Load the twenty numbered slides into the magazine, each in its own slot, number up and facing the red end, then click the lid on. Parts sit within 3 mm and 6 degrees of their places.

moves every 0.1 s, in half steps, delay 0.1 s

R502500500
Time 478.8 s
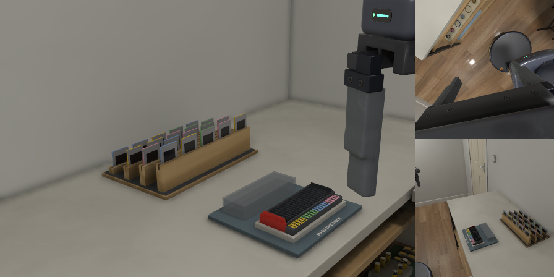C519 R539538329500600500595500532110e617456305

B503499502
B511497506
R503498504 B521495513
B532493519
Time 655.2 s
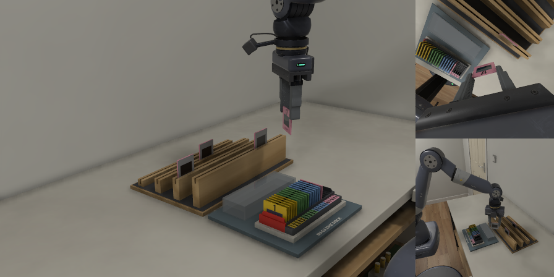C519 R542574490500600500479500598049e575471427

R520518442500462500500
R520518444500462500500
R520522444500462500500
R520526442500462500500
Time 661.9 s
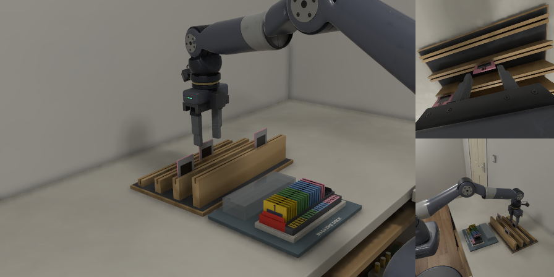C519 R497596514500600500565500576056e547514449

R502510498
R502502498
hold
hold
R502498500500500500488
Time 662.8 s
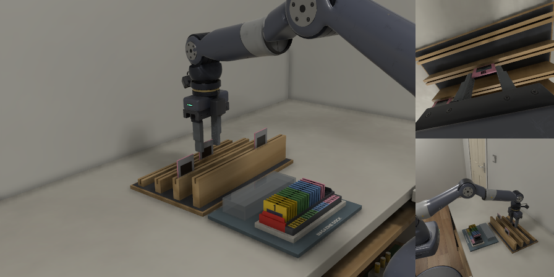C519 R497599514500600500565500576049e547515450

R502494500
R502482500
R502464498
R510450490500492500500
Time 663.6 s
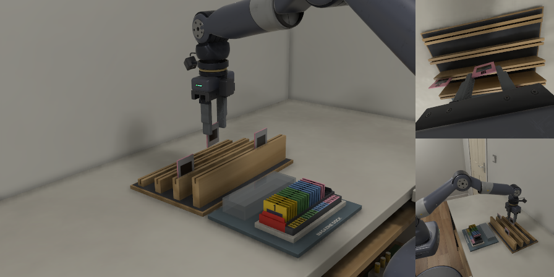C519 R503586509499600500553500585049e551503446

R550482459500462500500
R550488459500464500500
R548490459500464500500
R549492457500462498500
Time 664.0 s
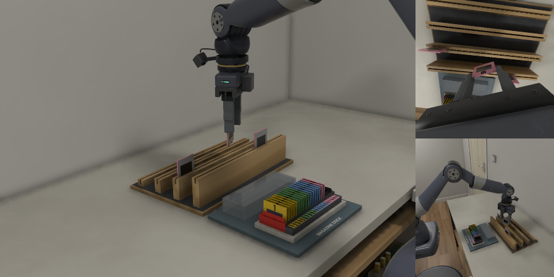C519 R513583500499600500527500596049e558489439

R549494457500464498500
R548498459498464500500
R550498459498462500500
R550500459500462500500
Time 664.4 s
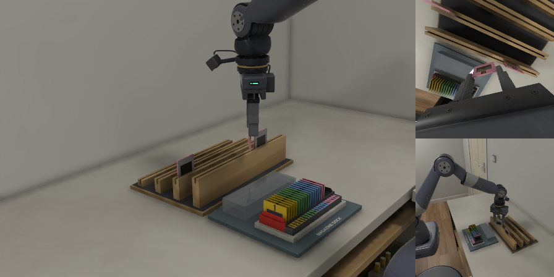C519 R523582491499600500499500600049e564480433

R548500459500464500500
R548502459500464500500
R549504457500462498500
R548504459500464498500
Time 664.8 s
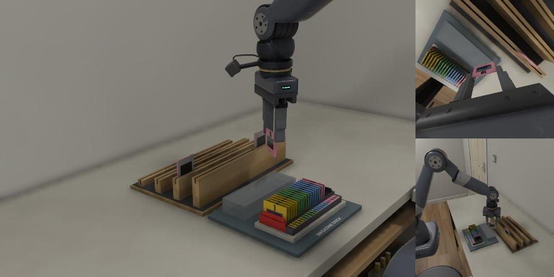C519 R533583482499600500471500596049e570473427

R548506459500464500500
R550508459500462500500
R547508457500462500500
R546510459500466500500
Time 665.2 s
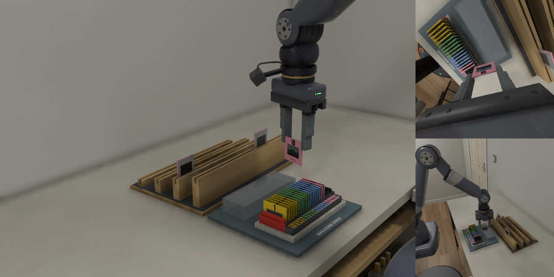C519 R543585473500600500445500584049e575468421

R541512466500470500500
R532514474500476500500
R521512482500484500500
R512510490500492498500
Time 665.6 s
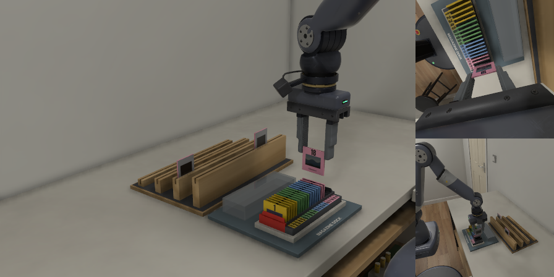C519 R551588467500600501429499571049e579466418

hold
R502500498500498500500
hold
hold
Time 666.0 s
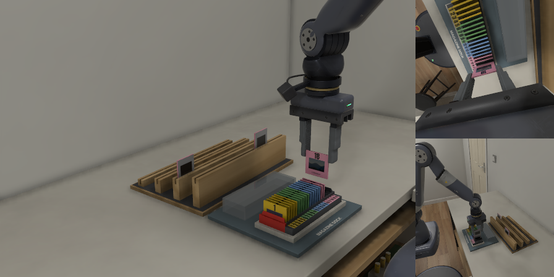C519 R552589466500600501427500569049e579466418

R500518500
R498534500498500500500
R498540500
R500538500
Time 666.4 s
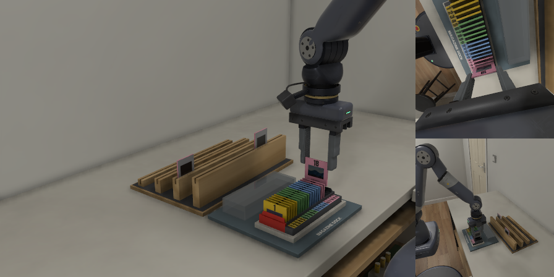C519 R551593466500600500427500568049e577467420

R502534498
R502530500
R502528500
R502524500
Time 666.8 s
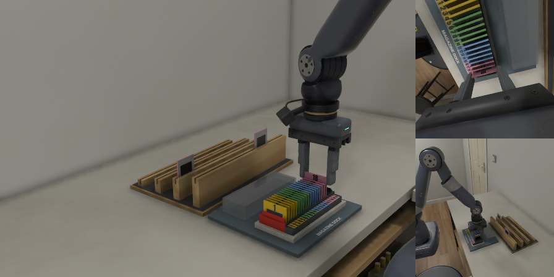C519 R552601466500600500427500568049e574471426

R502514500
R500504500
hold
hold
R500502500500500502510
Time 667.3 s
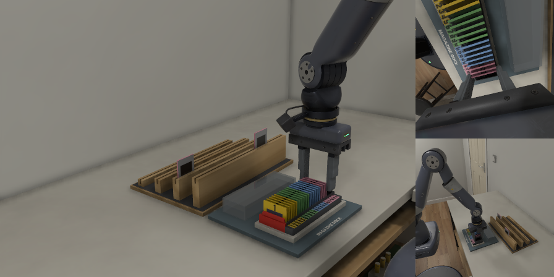C519 R552603466500600500427500569049e573472428

R500502500500500502507
hold
hold
R502488500
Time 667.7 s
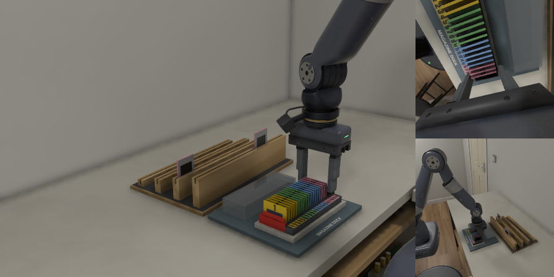C519 R551604466499600500427500569056e573473428

R502472500
R499456504500506500500
R494446513500516500500
R488448523500524500500
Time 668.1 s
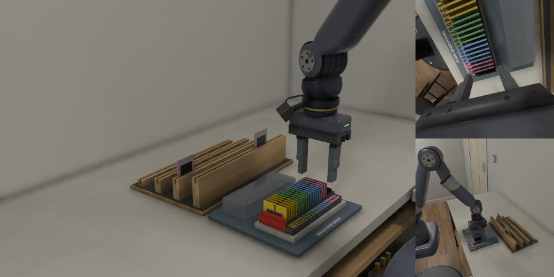C519 R551597467499600500429500571056e575470425

R485458531500532498500
R482470536500536498500
R482476536500538500500
R482480536500538500500
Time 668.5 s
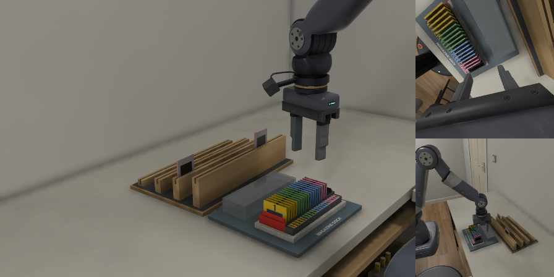C519 R547589474500600500449500586056e576469423

R482480536500538500500
R482482536500538500500
R482486536500538500500
R482486536502536500500
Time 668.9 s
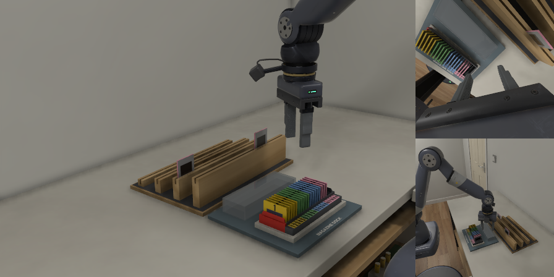C519 R543585482500600499476501597056e575470425

R482486534502536500500
R482488534500538502500
R482490536500538500500
R482490538500538500500
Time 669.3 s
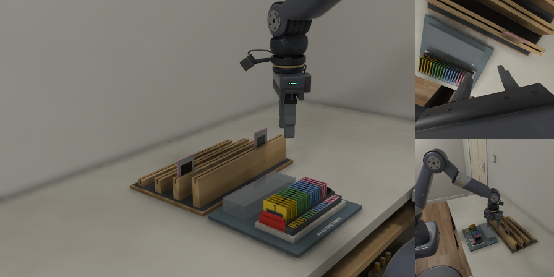C519 R539582489500600500504500600056e573473429

R482490536502536500500
R482492536502536500500
R482494534500536500500
R482496536500538500500
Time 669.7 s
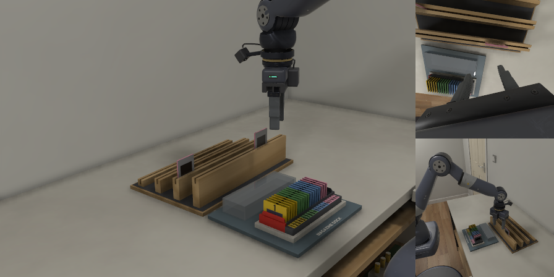C519 R535580498500600500531500595056e570477433

R482496536500538500500
R484498533500536502500
R486500527502530502500
R489504520502522500500
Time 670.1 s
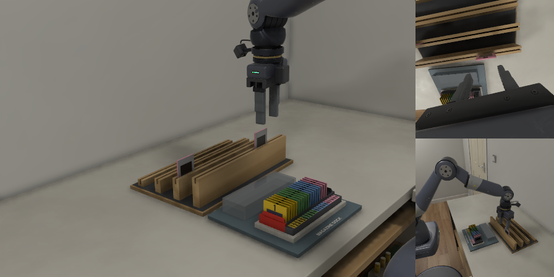C519 R531580505500600500556500583056e568483439

R492506514500516500500
R497506509500510500500
hold
hold
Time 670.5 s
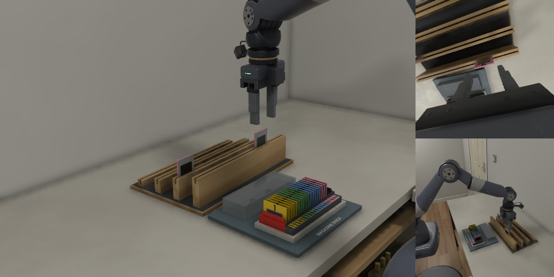C519 R529581508500600500565500576056e566486441

hold
hold
R502516498
R502532498500500502500
R500540500
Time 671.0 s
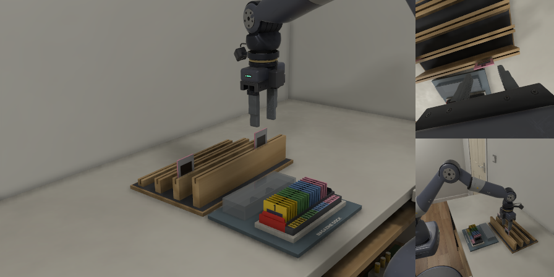C519 R529584508500600500565500576056e566486442

R502538500
R502528498
R502512498
hold
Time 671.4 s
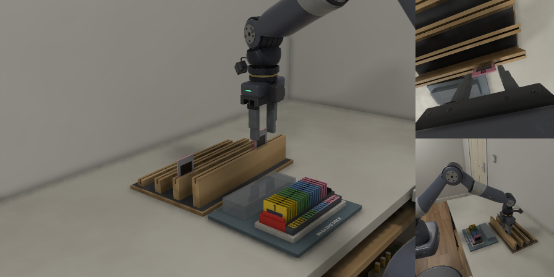C519 R529591508500600500565500576056e565489444

hold
R502500500500500500488
hold
hold
hold
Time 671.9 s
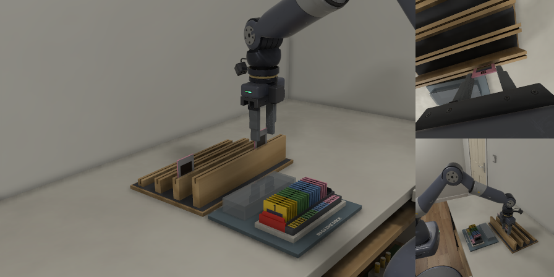C519 R529591508500600500565500576050e565490444

R502496498
R502494498
R502490498
R502474498
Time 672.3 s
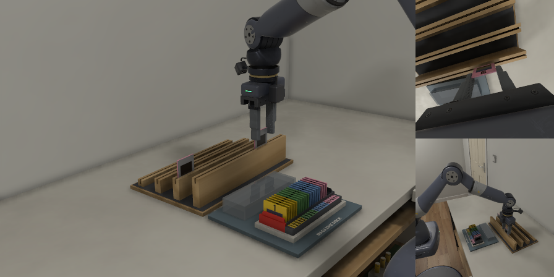C519 R529591508500600500565500576049e565489444

R503458495500496500500
R508456486500486500500
R514464475500476500500
R519474468500468500500
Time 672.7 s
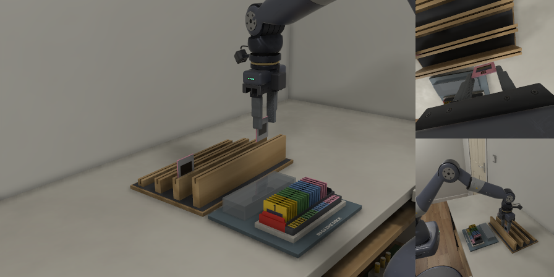C519 R530584507500600500561500579049e567486441

R522482466500464500500
R522490466500464500500
R522494466500464500500
R522496464500462500500
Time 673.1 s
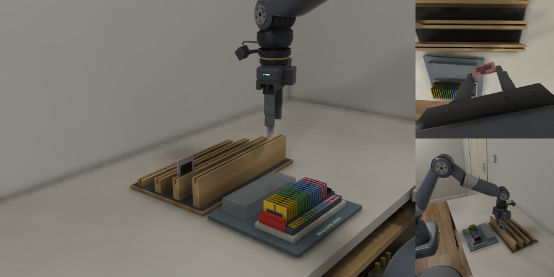C519 R535580499499600501536500593049e570479435

R522498464500462500500
R522500464500464500500
R522502466498464498500
R522504466498464498500
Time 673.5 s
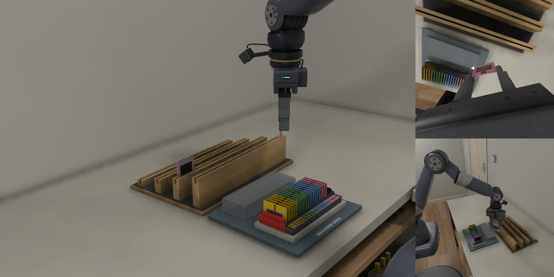C519 R539580491500600500508500600049e573474430

R520504466500464500500
R520504464500464500500
R522506464500464500500
R522508466500464500500
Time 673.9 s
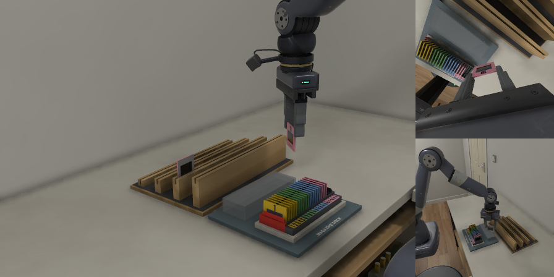C519 R543581484500600500480500598049e575471426

R522508466500464500500
R522508464500464500500
R522510464500462500500
R522512466500462500500
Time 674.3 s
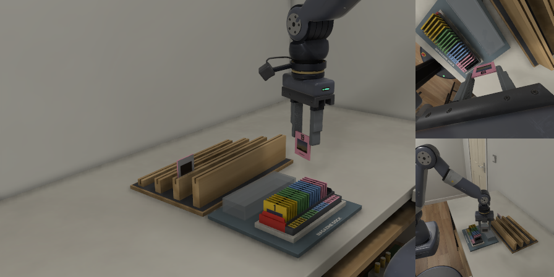C519 R548583476500600500454500589049e578468422

R520512466498464500500
R519514470498470500500
R516514475500474500500
R511514482500480500500
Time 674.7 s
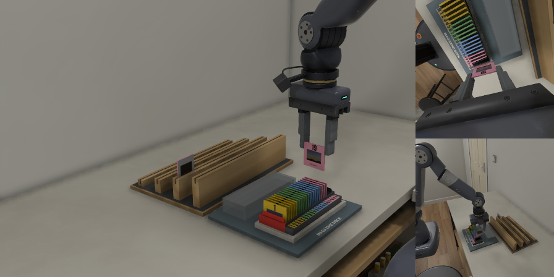C519 R552586470500600500435500576049e579466419

R508512486500488500500
R505508493500494500500
hold
hold
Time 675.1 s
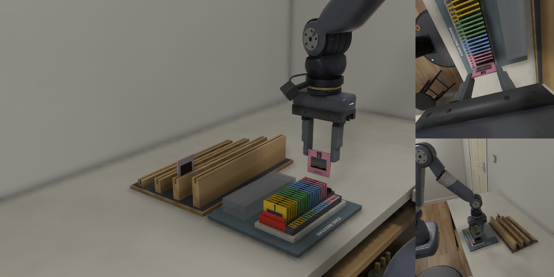C519 R553589467500600500427500568049e579466419

R500516500
R498534500
R500540500
R500538500502502500500
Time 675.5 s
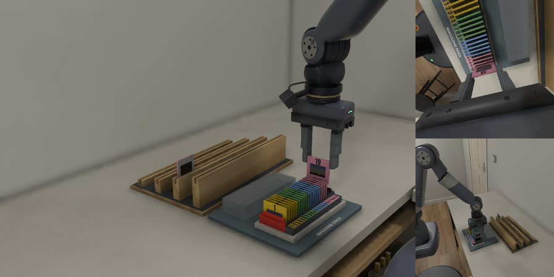C519 R553592467500600500427500569049e578467421

R502536500
R502532498500500500500
R502530500
R500524500
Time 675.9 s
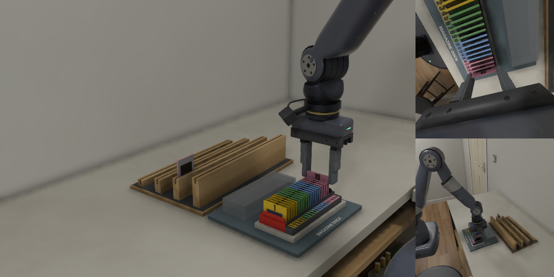C519 R553600467500600500428500569049e575471426

R500514500
hold
hold
R502502500500500500510
R502502500500500500507
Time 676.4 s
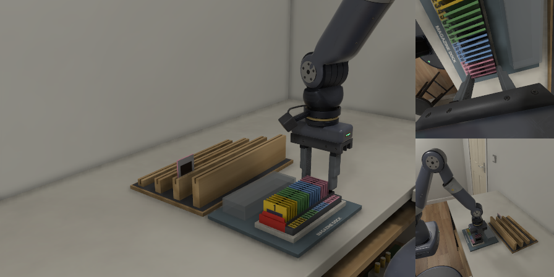C519 R553604467500600500428500569049e574473429

hold
hold
R500490498
R500472498
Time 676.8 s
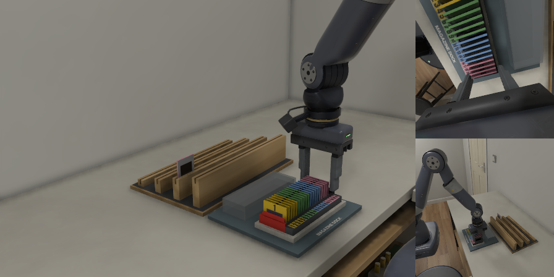C519 R553604467500600500428500569056e574473429

R492456501500506500500
R478446504500514500500
R465450506500524500500
R453462508500532500500
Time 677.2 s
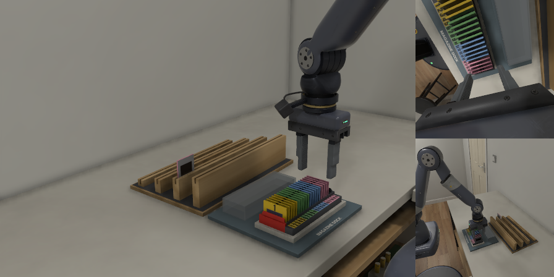C519 R551597468500600500430500571056e576469423

R445472510500536500500
R445478510500538500500
R445480510500538500500
R445484510500536500500
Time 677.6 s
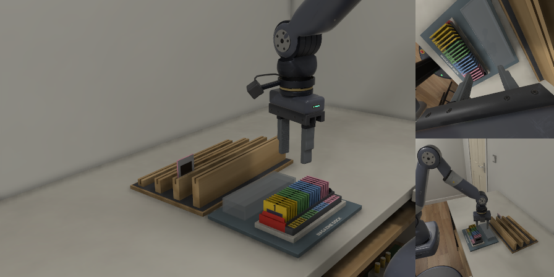C519 R541589470501600500449500586056e572469421

R443488510500536502500
R443488510500538502500
R445488510500538500500
R445490510500538500500
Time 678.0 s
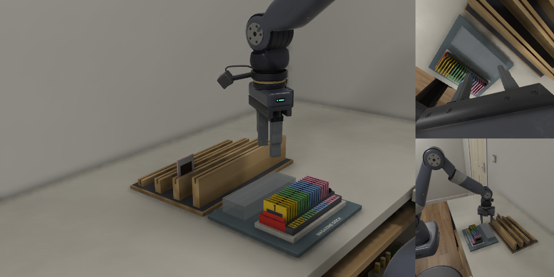C519 R528586472500600500475500597056e567472422

R445492510500538502500
R445494510500536502500
R445494510502536500500
R445494510502538500500
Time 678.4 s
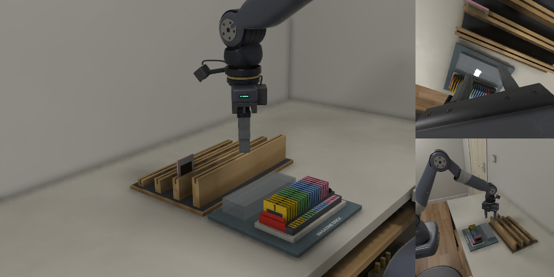C519 R516584474500600500504500600056e561476424

R445496508500538500500
R445496510500538502500
R443498510500538502500
R445500510500536502500
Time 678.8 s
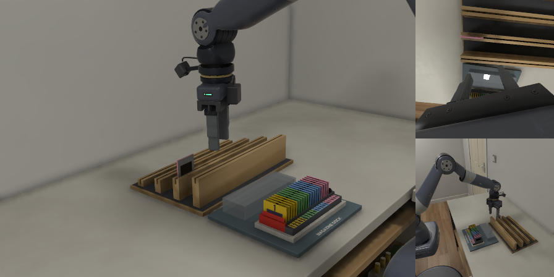C519 R501583477501600500535500594056e554481426

R449502509500534500500
R457502508500530500500
R467506506500524502500
R478508504500516502500
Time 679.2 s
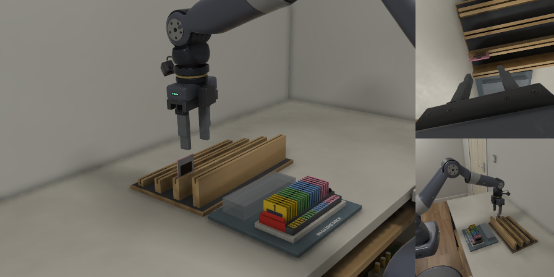C519 R490584479501600500558500581056e547488428

R488506502500510500500
R496502501
hold
hold
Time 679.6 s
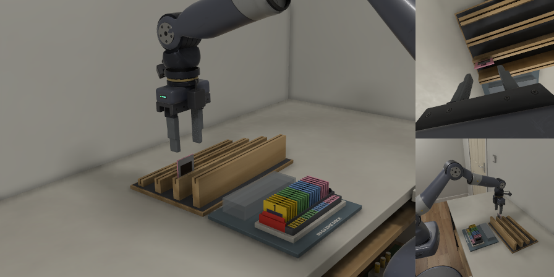C519 R486585479501600500565500576056e544491429

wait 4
R504498499
hold
hold
hold
R502514498502500502500
R502532498
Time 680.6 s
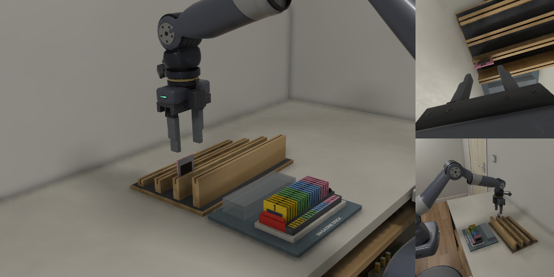C519 R487586480500600500565500576056e545491429

R502540498500500502500
R502536500
R502526500
R502512500
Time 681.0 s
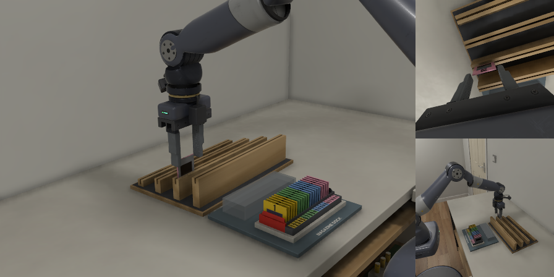C519 R486594479499600500565500576056e543494430

hold
hold
R502498500500500500488
hold
hold
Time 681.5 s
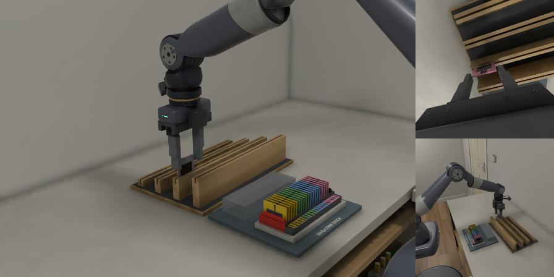C519 R486595479499600501565500576052e543495431

hold
hold
R504494499
R504482499
R504464499
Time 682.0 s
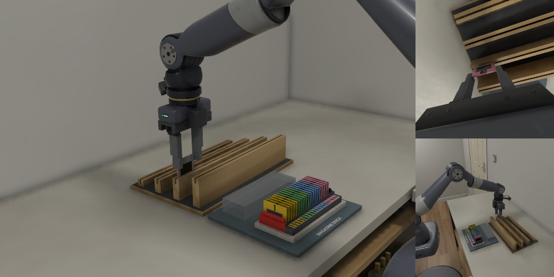C519 R486594479499600501565500576049e543494431

R514454498500492500500
R532456494500480500500
R547464492500472500500
R555474490500466500500
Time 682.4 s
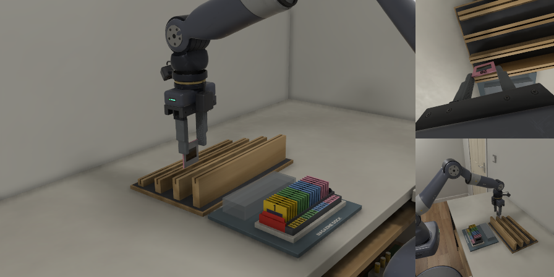C519 R490587479499600501559500581049e547489429

R559484491500464500500
R561488491500462498500
R561492489500462498500
R559494489500464500500
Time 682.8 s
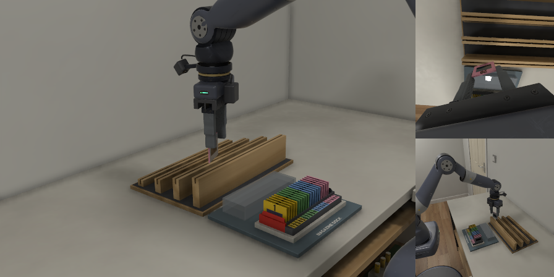C519 R503582477499600501532499595049e554481426

R559496491500464500500
R559498491500464500500
R559500489500464498500
R559500489500464498500
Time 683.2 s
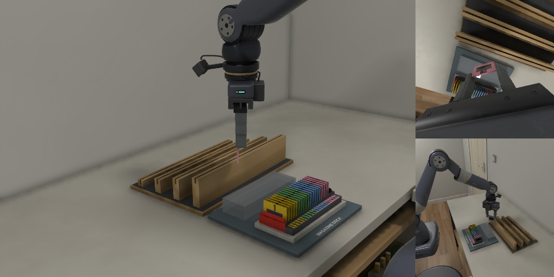C519 R516582475499600501505499600049e562475423

R559500489500464500500
R561502491500462500500
R559504491500462500500
R559504489500464498500
